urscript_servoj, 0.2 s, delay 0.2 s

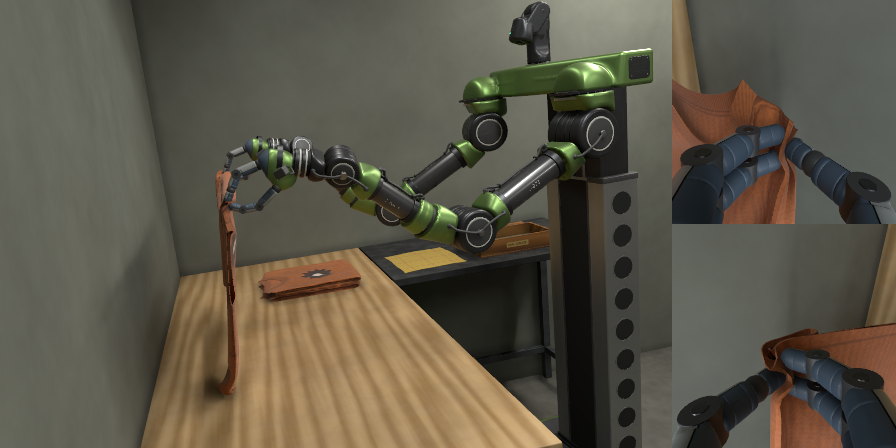R joints 17 51 85 28 -37 152, 870 -405 472, 88 -10 -46, -47 -11 -88, 0, tips 0 -6 144, 12 6 146, -12 6 146. L joints 2 57 73 25 -29 156, 936 212 473, 88 -10 -46, 45 -14 88, 0, tips 0 9 146, 12 -8 145, -12 -8 145. Torso joints 561. Base. Camera 1069 1416 646, -27 -94 -20, -95 30 -12
servoj([0.2963, 0.8890, 1.4862, 0.4905, -0.6380, 2.6544]) # right
rq_move(255) # right
set_thumb([0.000, -0.006, 0.144]) # right
set_index([0.012, 0.006, 0.146]) # right
set_middle([-0.012, 0.006, 0.146]) # right
servoj([0.0386, 0.9890, 1.2705, 0.4379, -0.5037, 2.7156]) # left
rq_move(255) # left
set_thumb([0.000, 0.009, 0.146]) # left
set_index([0.012, -0.008, 0.145]) # left
set_middle([-0.012, -0.008, 0.145]) # left
set_torso([0.561])
set_base([0.000, 0.000, 0.0000])

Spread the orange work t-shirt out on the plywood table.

servoj([0.3129, 0.7678, 1.6896, 0.4336, -0.7929, 2.7292]) # right
set_thumb([0.000, 0.024, 0.122]) # right
set_index([0.012, -0.019, 0.131]) # right
set_middle([-0.012, -0.018, 0.132]) # right
servoj([0.0506, 0.8542, 1.5060, 0.3544, -0.6772, 2.8165]) # left
set_thumb([0.000, -0.025, 0.123]) # left
set_index([0.012, 0.018, 0.132]) # left
set_middle([-0.012, 0.017, 0.132]) # left
set_base([0.000, 0.000, -0.0003])
